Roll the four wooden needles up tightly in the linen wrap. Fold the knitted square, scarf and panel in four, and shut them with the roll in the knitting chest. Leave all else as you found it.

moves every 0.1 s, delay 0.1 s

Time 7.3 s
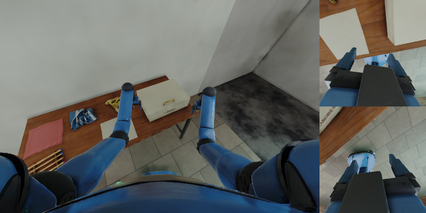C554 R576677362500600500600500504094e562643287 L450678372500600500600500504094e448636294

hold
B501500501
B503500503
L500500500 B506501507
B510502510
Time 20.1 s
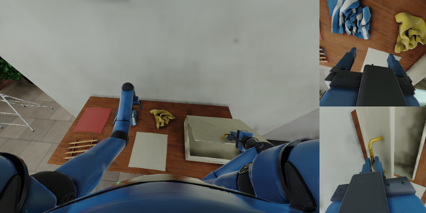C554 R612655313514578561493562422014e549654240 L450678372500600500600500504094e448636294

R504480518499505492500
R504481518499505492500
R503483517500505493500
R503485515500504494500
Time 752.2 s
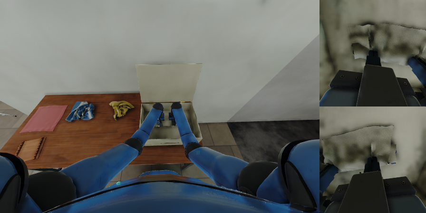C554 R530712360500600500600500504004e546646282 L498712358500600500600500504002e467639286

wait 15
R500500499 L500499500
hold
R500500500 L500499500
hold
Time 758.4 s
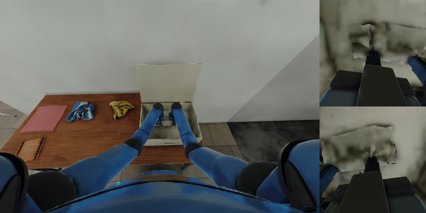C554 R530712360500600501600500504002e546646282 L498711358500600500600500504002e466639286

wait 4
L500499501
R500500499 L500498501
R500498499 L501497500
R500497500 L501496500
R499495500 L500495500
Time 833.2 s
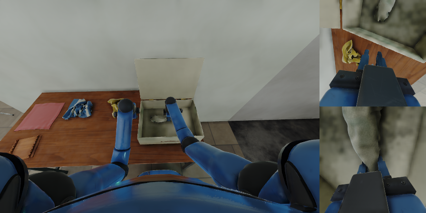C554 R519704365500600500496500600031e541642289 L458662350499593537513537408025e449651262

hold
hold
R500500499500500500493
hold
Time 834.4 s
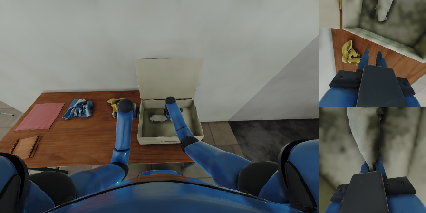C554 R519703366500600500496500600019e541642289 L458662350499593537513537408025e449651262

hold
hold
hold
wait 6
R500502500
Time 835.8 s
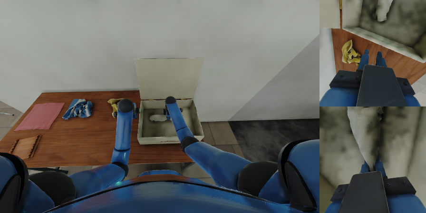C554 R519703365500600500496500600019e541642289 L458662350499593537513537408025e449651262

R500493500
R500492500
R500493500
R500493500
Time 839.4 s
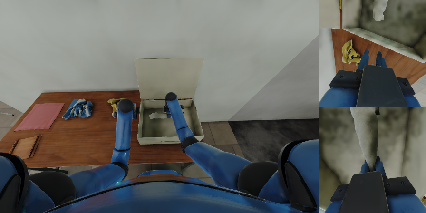C554 R519692365500600502496498600019e541642288 L458662350499593537513537408025e449651262

R500483496506499500500
R501482496506499500500
R501481495506500500500
R500481494506500500500
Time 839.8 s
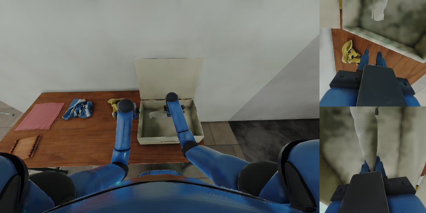C554 R519683364500599512496488599019e542645282 L458662350499593537513537408025e449651262

R500482494507500500500
R500483493507500500500
R500485492506500500500
R500486493505500500500
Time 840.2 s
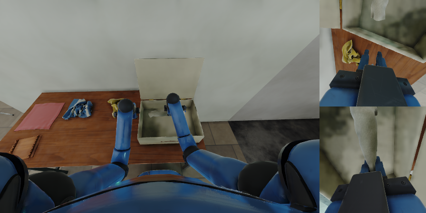C554 R519676361499598522496478597018e543648276 L458662350499593537513537408025e449651262

R500489495504500500500
R500492496503500500500
hold
hold
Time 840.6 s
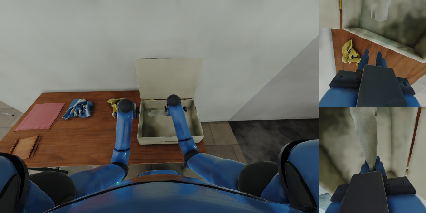C554 R519672358499596527496473596018e544649274 L458662350499593537513537408025e449651262

hold
hold
hold
R500496500 L500497500
R500489500e500491500 L500490500e500491500
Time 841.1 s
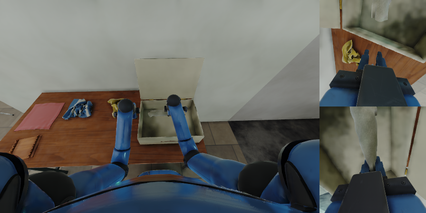C554 R519671359499596527496473596018e544649274 L458662350499593537513537408025e449651262

R500481500e500482500 L500481499e500482500
R500475499e500478500 L500475499e500478501
R500474499e500479501 L500475499e501479503
R500477499e500480501 L500477500e501480502
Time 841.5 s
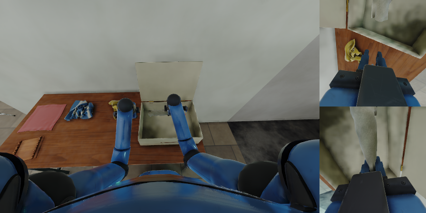C554 R519670359499596527496473596018e543648275 L457660350499593537513537408025e450651263

R500480500e500480500 L500480500e500480500
R500481500e501480499 L500481500e500480499
R500485500e501481498 L500485500e500481497
R500492499e501487497 Le500487496
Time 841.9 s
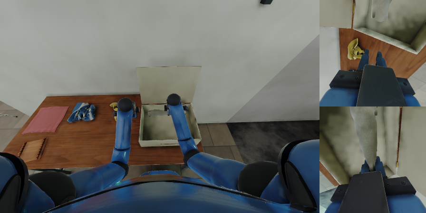C554 R519671358499596527496473596018e544648274 L458661350499593537513537408025e450651262

hold
hold
hold
R500499501
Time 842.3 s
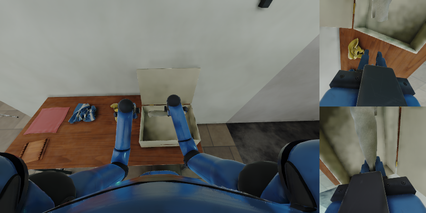C554 R519672358499596527496473596018e544649274 L457662350499593537513537408025e449651262

hold
hold
hold
hold
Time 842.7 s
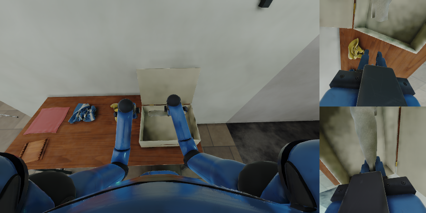C554 R519672359499596527496473596018e544649274 L457662350499593537513537408025e449651262

hold
L500499500
hold
hold
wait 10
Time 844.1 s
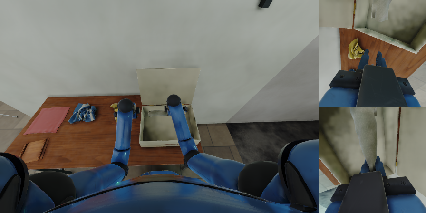C554 R519671359499596527496473596018e544649274 L457662350499593537513537408025e449651262

hold
hold
hold
hold
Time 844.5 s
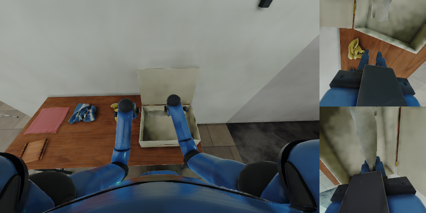C554 R519671359499596527496473596018e544649274 L457662350499593537513537408025e449651262

hold
hold
hold
hold
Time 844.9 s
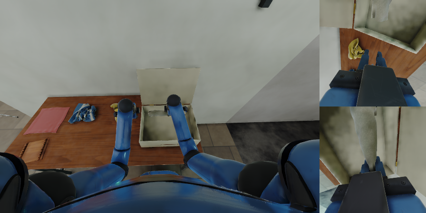C554 R519671359499596527496473596018e544649274 L457662350499593537513537408025e449651262

hold
hold
hold
hold
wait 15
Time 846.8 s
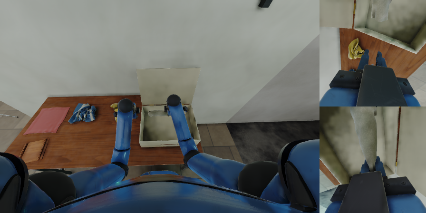C554 R519671359499596527496473596018e544649274 L457662350499593537513537408025e449651262

B500501500
B500502500
B500503500
B500504500
B500505500
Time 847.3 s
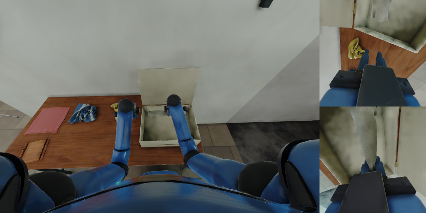C554 R519671359499596527496473596018e544649274 L457662350499593537513537408025e449651262

B500506500
B500507500
B499507500
B499507500
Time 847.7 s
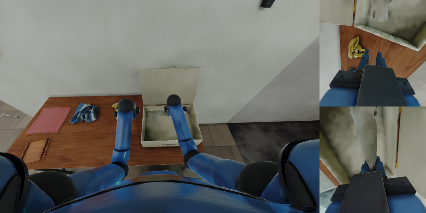C554 R519672358499596527496473596018e544649274 L457662350499593537513537408025e449651262

B500508500
B500509499
L500500500 B500510499
B500510500
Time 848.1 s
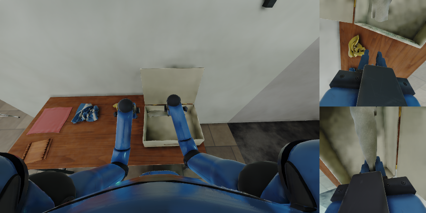C554 R519671359499596527496473596018e543649274 L457662350499593537513537408025e449651262

B500510500
B499510500
B499511500
B499511500
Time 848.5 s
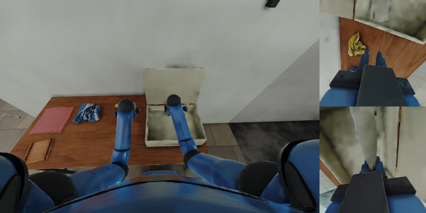C554 R519672358499596527496473596018e544649274 L458662350499593537513537408025e449651262

B500511500
B500510500
B500510500
B500510500
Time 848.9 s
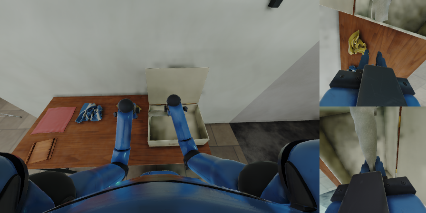C554 R519671358499596527496473596018e544649274 L458662350499593537513537408025e450651262

B500510500
B499509500
B499509499
B500509499
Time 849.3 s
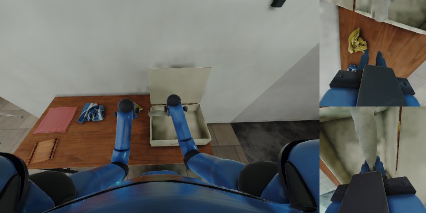C554 R519671359499596527496473596018e544649274 L458662350499593537513537408025e450651262

B500508500
B500507500
B500506500
B500506500
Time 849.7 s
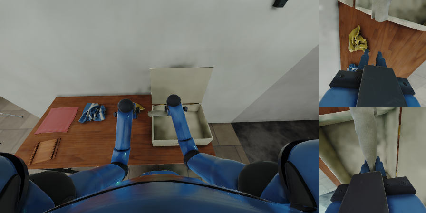C554 R519671358499596527496473596018e544649274 L458662350499593537513537408025e450651262

B499505500
B499504500
B500503500
hold
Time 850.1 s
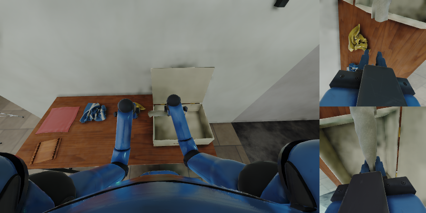C554 R519671359499596527496473596018e544649274 L458662350499593537513537408025e450651262

hold
hold
B500501500
B500502500
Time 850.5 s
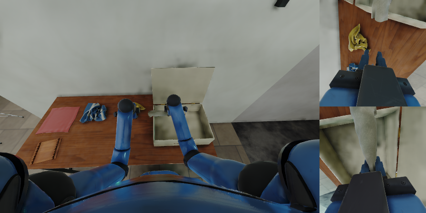C554 R519672358499596527496473596018e543649274 L457662350499593537512537408025e449651262

B500503500
B500503500
B500504500
B500505500
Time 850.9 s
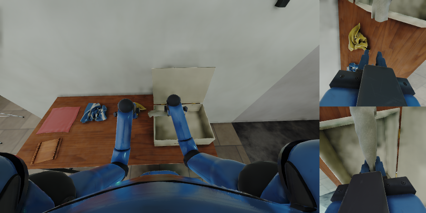C554 R519671359499596527496473596018e544649274 L458662350499593537513537408025e450651262

B500506500
B499506500
B499507500
B500508500
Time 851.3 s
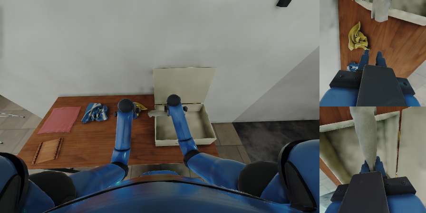C554 R519672358499596527496473596018e544649274 L458662350499593537513537408025e449651262

B500509500
B500509500
B500509500
B500510500
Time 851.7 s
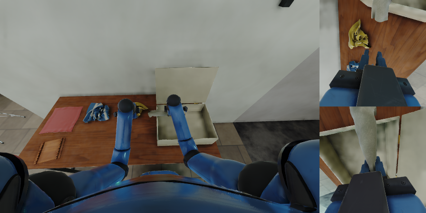C554 R519671359499596527496473596018e544649274 L458662350499593537513537408025e450651262

B499510499
B499510499
R500499499 B499510500
B500511500
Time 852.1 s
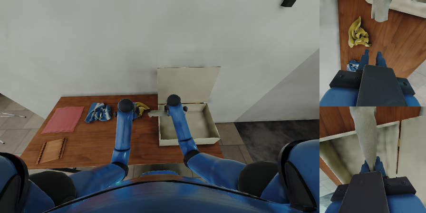C554 R519671359499596527496473596018e544649274 L458662350499593537513537408025e449651262

B500511500
B500511500
B500510500
B500510500
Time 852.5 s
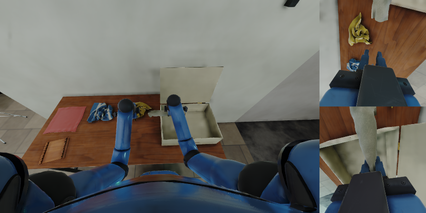C554 R519671358499596527496473596018e544649274 L458662350499593537513537408025e450651262

B499510500
B499510500
B500510500
B500509500
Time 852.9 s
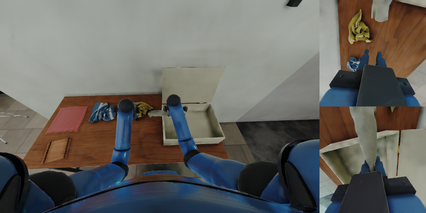C554 R519671359499596527496473596018e544649274 L458662350499593537513537408025e449651262

B500508499
B500508499
B500508500
B499507500
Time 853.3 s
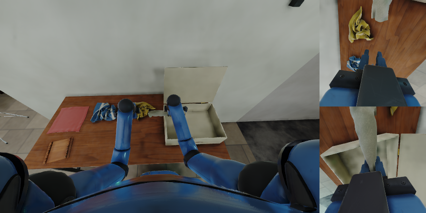C554 R519672358499596527496473596018e544649274 L458662350499593537513537408025e449651262

B499505500
B500505500
B500505500
B500504500
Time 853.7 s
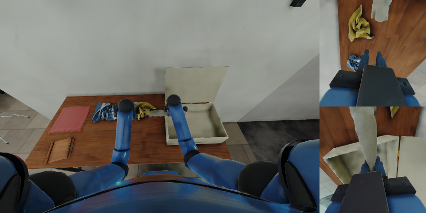C554 R519671359499596527496473596018e544649274 L458662350499593537513537408025e449651262

hold
B500501500
hold
B500501500
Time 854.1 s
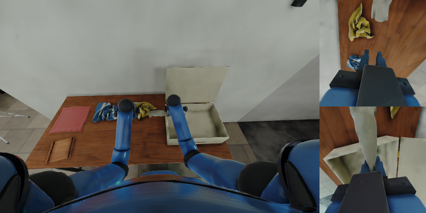C554 R519672358499596527496473596018e544649274 L458662350499593537513537408025e449651262

hold
B500502500
B500503500
B500504500
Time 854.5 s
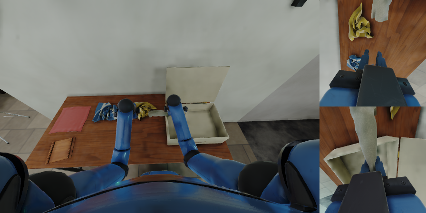C554 R519671358499596527496473596018e543649274 L457662350499593537513537408025e449651262

B500504500
B500505500
B499506500
B499507500
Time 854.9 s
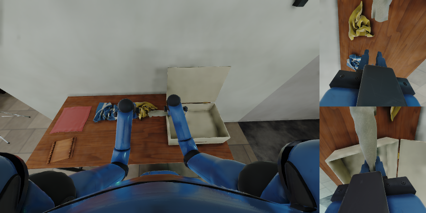C554 R519671358499596527496473596018e544649274 L458662350499593537513537408025e450651262

B500508500
B500508500
B500508500
B500509500
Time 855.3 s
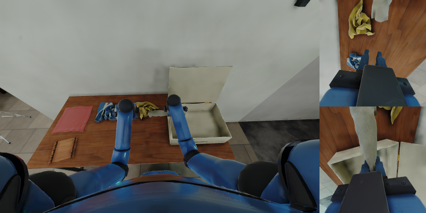C554 R519671358499596527496473596018e544649274 L458662350499593537513537408025e450651262

B500510499
B499510499
B499510500
B500510500
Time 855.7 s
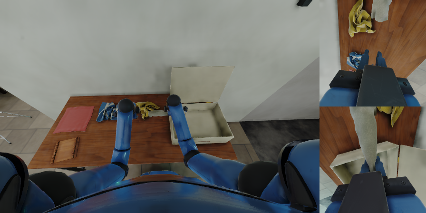C554 R519671358499596527496473596018e544649274 L458662350499593537513537408025e449651262

B500511500
B500511500
B499511500
B500510500
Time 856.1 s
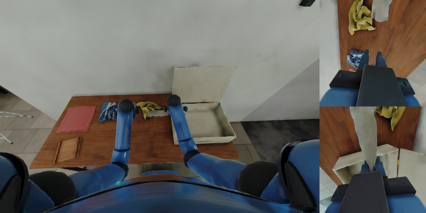C554 R519672358499596527496473596018e544649274 L458662350499593537513537408025e450651262

B500510500
B500510500
B499510500
B499510499
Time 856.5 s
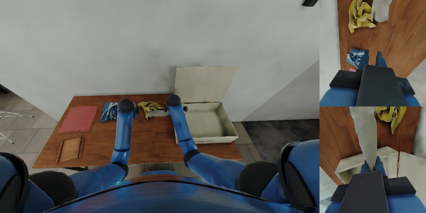C554 R519671358499596527496473596018e544649274 L458662350499593537513537408025e449651262

B500509499
B500508500
B500508500
B499508500
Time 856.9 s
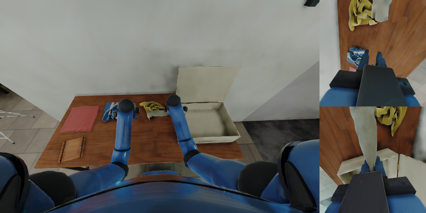C554 R519671358499596527496473596018e544649274 L458662350499593537513537408025e450651262

B500507500
B500505500
B500505500
B500504500
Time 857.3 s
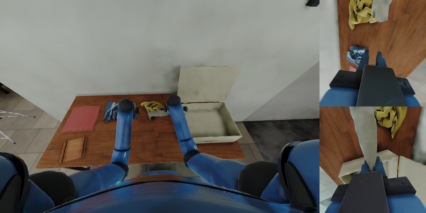C554 R519671358499596527496473596018e544649274 L458662350499593537513537408025e450651262

B500504500
hold
B500502500
hold
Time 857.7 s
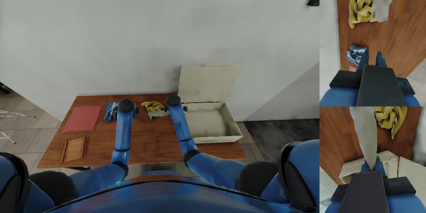C554 R519671358499596527496473596018e544649274 L458662350499593537513537408025e450651262

hold
B500501500
B500502500
B499503500
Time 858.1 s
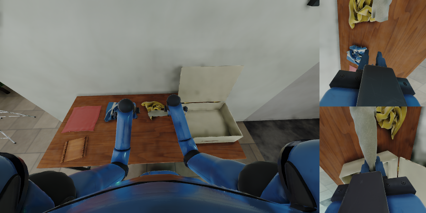C554 R519672358499596527496473596018e543649274 L457662350499593537512537408025e449651262

B499505500
B500506500
B500507500
B500507500
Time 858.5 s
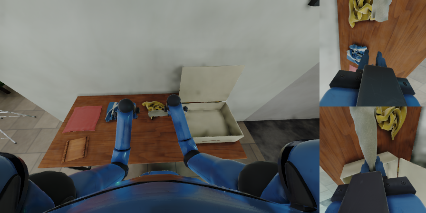C554 R519671359499596527496473596018e544649274 L458662350499593537513537408025e450651262

B500508500
B500509500
B499510499
B499510499
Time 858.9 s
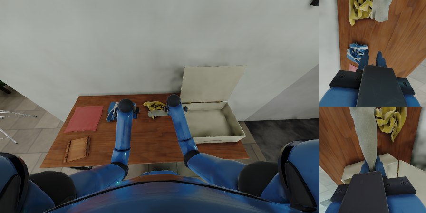C554 R519672358499596527496473596018e543649274 L457662350499593537512537408025e449651262

B500510500
B500510500
B500510500
B500510500
